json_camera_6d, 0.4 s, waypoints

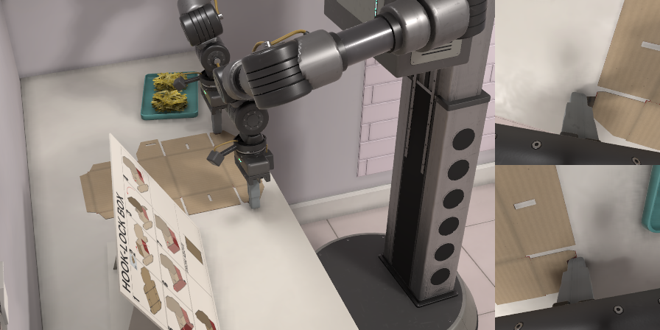R -77 -94 1834, 3 82 58, -29 -54 79, 0. L 15 80 1581, 7 89 46, -28 -42 86, 0. Base. Camera 991, -3 -82 -58
{"right": {"position": [-0.077, -0.094, 1.834], "rotation": [-0.956, 0.192, -0.223, -0.293, -0.544, 0.786], "gripper": 0.000}, "left": {"position": [0.015, 0.080, 1.581], "rotation": [-0.956, 0.190, -0.224, -0.285, -0.421, 0.861], "gripper": 0.000}, "base": [0.000, 0.000, 0.000]}

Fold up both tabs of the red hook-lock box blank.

{"right": {"position": [-0.076, -0.089, 1.836], "rotation": [-0.956, 0.193, -0.220, -0.291, -0.540, 0.789], "gripper": 0.000}, "left": {"position": [0.011, 0.067, 1.583], "rotation": [-0.958, 0.183, -0.219, -0.281, -0.473, 0.835], "gripper": 0.000}, "base": [0.000, 0.000, 0.000]}
